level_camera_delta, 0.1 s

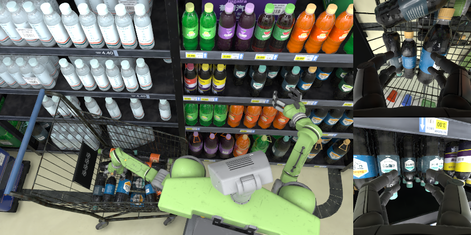R 435 1244 766, -22 25 94, -98 0 -22, 59, tips 19 -37 146, 18 38 147, -18 37 147, -18 -37 146. L -473 1790 556, -29 95 -14, 95 27 -13, 76, tips 18 46 146, 18 -46 147, -18 -46 147, -18 46 146. Base. Camera 2432, -5 88 47, 100 5 0

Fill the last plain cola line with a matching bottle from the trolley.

R500500500500500500499t500499501i500500500m500501500r500499500 L499502496500500500497t500497500i500503500m500502500r500498500 B500500500
